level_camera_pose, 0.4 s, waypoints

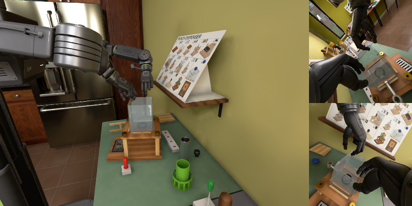R -133 240 694, 0 98 20, 100 -1 5, 23, tips 13 22 104, 20 57 105, 5 57 105, -8 33 56, -18 32 50. L -57 239 776, 1 100 -1, -5 1 100, 23, tips 13 -21 104, 20 -57 106, 5 -57 105, -9 -34 55, -18 -33 50. Base. Camera 549, -1 36 93, 100 2 0
R467560424500598520600499505023t500500500i500500500m500500500r500500500l500500500 L486560444501600499495501600023t500500500i500500500m500500500r500500500l500500500 B500500500

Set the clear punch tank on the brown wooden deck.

R466560424500598521600500502023i500501500m499500500l501500499 L486560444500600500498500600023m501499500
